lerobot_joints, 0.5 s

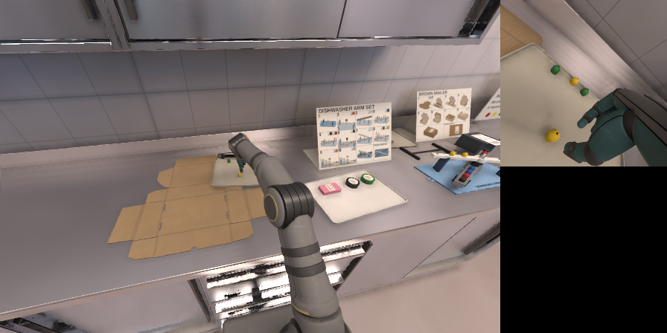R joints 0 44 13 57 -34 50 42, 676 45 55, 0 0 -100, 94 -33 0, 13, tips 13 21 104, 13 58 105, 5 36 62. Torso joints 462. Base. Camera 25 142 564, 78 -16 -61, -20 -98 0
{"j1.pos": -0.5, "j2.pos": 44.1, "j3.pos": 13.3, "j4.pos": 57.0, "j5.pos": -33.5, "j6.pos": 49.6, "j7.pos": 42.1, "grip.pos": 16, "thumb_x.pos": 12.7, "thumb_y.pos": 21.1, "thumb_z.pos": 104.5, "index_x.pos": 13.1, "index_y.pos": 57.7, "index_z.pos": 105.1, "middle_x.pos": 5.1, "middle_y.pos": 36.3, "middle_z.pos": 62.2, "t1.pos": 462.2, "forward.pos": 0.0, "left.pos": 0.0, "turn_left.pos": 0.0}

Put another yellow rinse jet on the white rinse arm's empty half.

{"j1.pos": -2.7, "j2.pos": 47.1, "j3.pos": 11.4, "j4.pos": 58.5, "j5.pos": -35.2, "j6.pos": 45.7, "j7.pos": 46.0, "grip.pos": 14, "thumb_x.pos": 12.7, "thumb_y.pos": 24.1, "thumb_z.pos": 104.5, "index_x.pos": 13.1, "index_y.pos": 55.7, "index_z.pos": 105.1, "middle_x.pos": 5.1, "middle_y.pos": 37.0, "middle_z.pos": 61.5, "t1.pos": 462.2, "forward.pos": 0.0, "left.pos": 0.0, "turn_left.pos": 0.0}
